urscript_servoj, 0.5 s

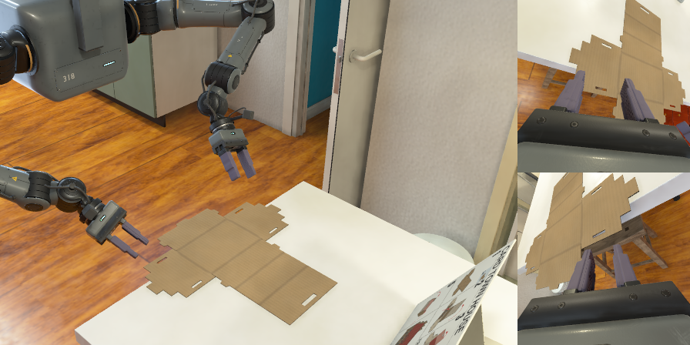R joints 67 66 -110 120 15 -36 -72, 527 -214 19, 82 30 -49, 4 -89 -46, 30. L joints 96 43 -113 118 -36 -45 -24, 565 114 95, 74 -21 -64, 0 -95 32, 56. Torso joints 457. Base. Camera 1488 -901 987, -55 64 -54, 75 66 3
servoj([1.1753, 1.1509, -1.9258, 2.0992, 0.2613, -0.6296, -1.2630]) # right
rq_move(173) # right
servoj([1.6706, 0.7434, -1.9656, 2.0678, -0.6350, -0.7876, -0.4102]) # left
rq_move(104) # left
set_torso([0.457])
set_base([0.000, 0.000, 0.0000])

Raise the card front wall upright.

servoj([0.9517, 1.1482, -1.9093, 1.8996, 0.6266, -0.0265, -0.8810]) # right
servoj([1.6321, 0.9370, -1.8297, 2.0477, -0.3838, -0.4772, -0.1884]) # left
rq_move(119) # left
set_base([0.000, 0.000, -0.0002])
